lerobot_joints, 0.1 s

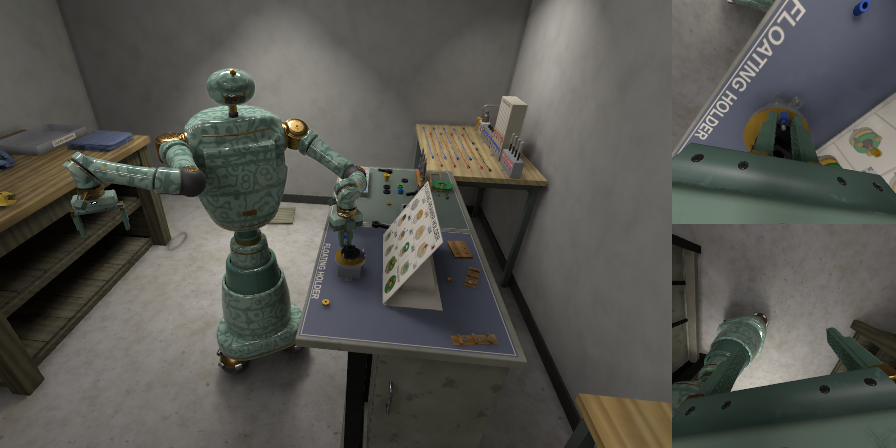R joints 92 -13 75 117 38 131 28, 320 -477 224, 0 0 -100, 0 -100 0, 110. L joints 59 39 -46 92 114 -137 89, 506 274 96, 0 0 -100, 0 100 0, 20. Torso joints 383. Base. Camera 1501 -203 849, -78 34 -52, 40 92 1
{"right_j1.pos": 91.9, "right_j2.pos": -12.8, "right_j3.pos": 74.8, "right_j4.pos": 117.2, "right_j5.pos": 38.0, "right_j6.pos": 131.5, "right_j7.pos": 27.5, "right_grip.pos": 100, "left_j1.pos": 58.6, "left_j2.pos": 39.2, "left_j3.pos": -46.5, "left_j4.pos": 91.6, "left_j5.pos": 113.6, "left_j6.pos": -136.8, "left_j7.pos": 88.8, "left_grip.pos": 18, "t1.pos": 383.1, "forward.pos": 0.0, "left.pos": 0.0, "turn_left.pos": 0.0}

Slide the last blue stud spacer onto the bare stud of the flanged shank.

{"right_j1.pos": 91.9, "right_j2.pos": -12.8, "right_j3.pos": 74.8, "right_j4.pos": 117.3, "right_j5.pos": 38.0, "right_j6.pos": 131.5, "right_j7.pos": 27.5, "right_grip.pos": 100, "left_j1.pos": 62.7, "left_j2.pos": 41.5, "left_j3.pos": -49.0, "left_j4.pos": 93.3, "left_j5.pos": 119.4, "left_j6.pos": -138.6, "left_j7.pos": 92.1, "left_grip.pos": 20, "t1.pos": 383.2, "forward.pos": 0.1, "left.pos": 0.1, "turn_left.pos": 0.0}
